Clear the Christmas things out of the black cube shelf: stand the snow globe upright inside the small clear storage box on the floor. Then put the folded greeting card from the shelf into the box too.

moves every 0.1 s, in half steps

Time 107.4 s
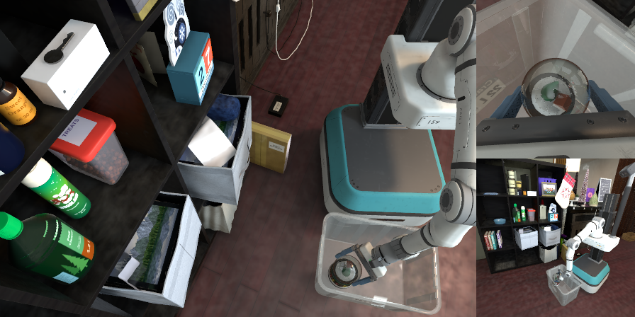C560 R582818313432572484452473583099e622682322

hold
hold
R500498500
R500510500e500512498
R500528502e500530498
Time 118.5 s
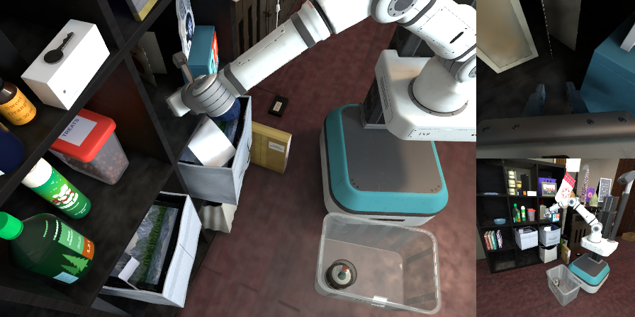C560 R449670394446564555572500570035e561593388

R500500500
hold
R500498498
R494490493
R487482488
R485468487
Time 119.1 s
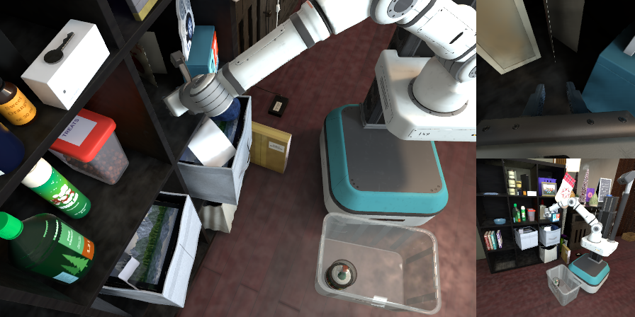C560 R448669393446564555572500570035e561594388

R485456487500502500500
R489438488500502502500
R492432491
R495426495500502502500
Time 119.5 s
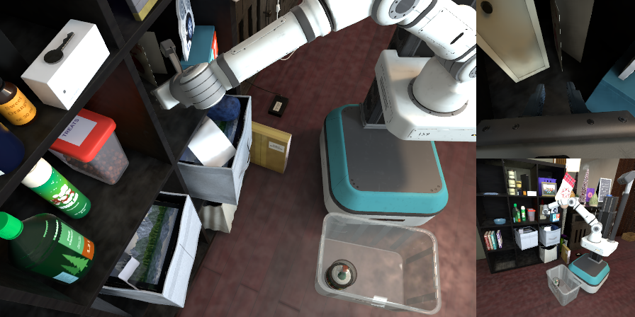C560 R446657391446563556572500569035e561593387

R495434495
R497448495
R498464498502500502500
R498480500
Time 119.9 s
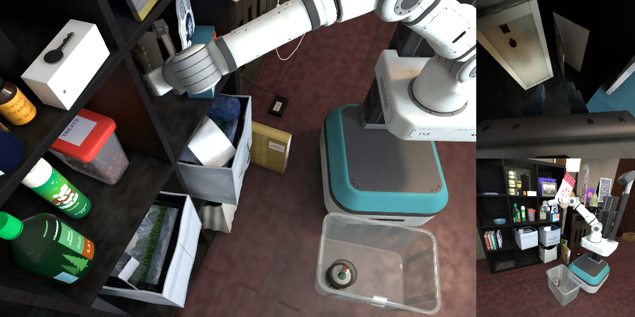C560 R445646390447563556573501569035e563591387

R500494500
hold
hold
hold
hold
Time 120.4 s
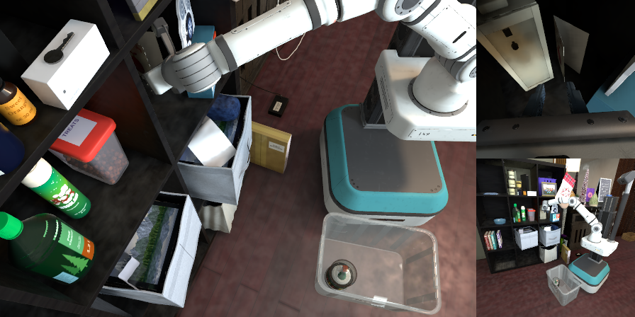C560 R445645390446562557573500569035e563591387

R493500514500502498488
R485498528500504498500
R478498541500504500500
R477500546500504500500
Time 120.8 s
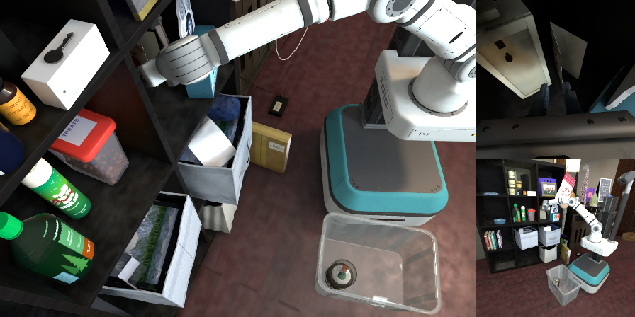C560 R442645394448563558574500567023e560593389

R477500546500504500500
R477498537500504500500
R480498531
R481500528
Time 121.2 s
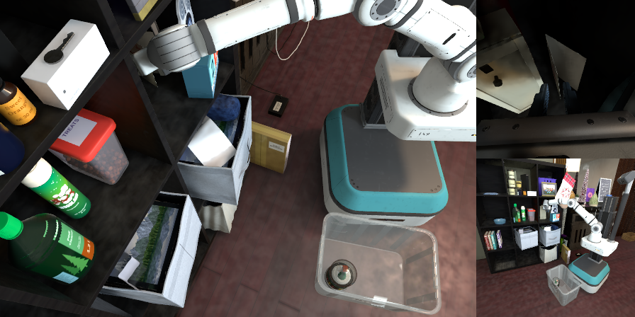C560 R437645403450563559576500565023e556597392

R483500526
R483500526500502500500
R482500522500502502500
R484498520
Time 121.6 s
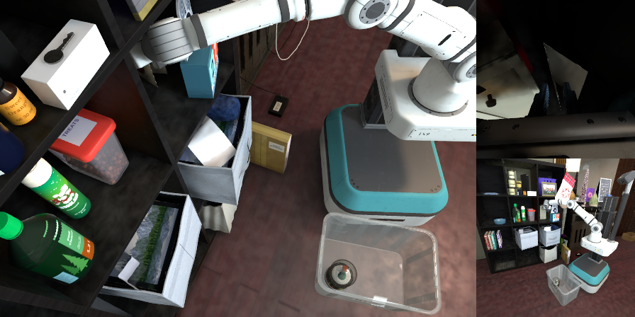C560 R433645408450563560577500564023e553601394

R490500512
hold
hold
R500500500500500500477
hold
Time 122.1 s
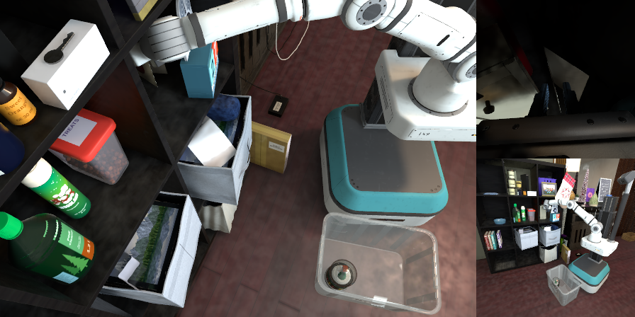C560 R432645410450563560577500564021e553602394

hold
hold
hold
R500500500
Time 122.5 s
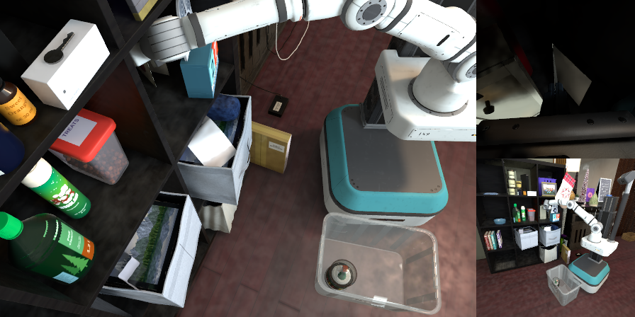C560 R432645410450563560577500564000e552602394

hold
hold
R500498500
hold
R500496500
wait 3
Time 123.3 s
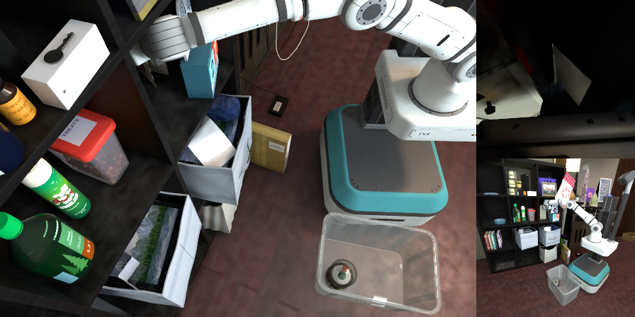C560 R432644410450563560577500564000e553602394

R505490493
R509482486
R514482479
R514492477
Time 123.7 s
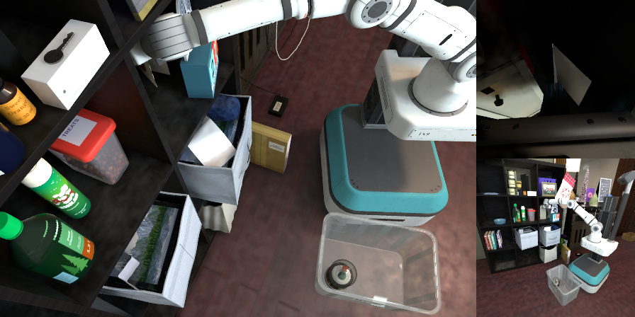C560 R434641407450563560577500564000e554600393

R509498484
R505498493
hold
hold
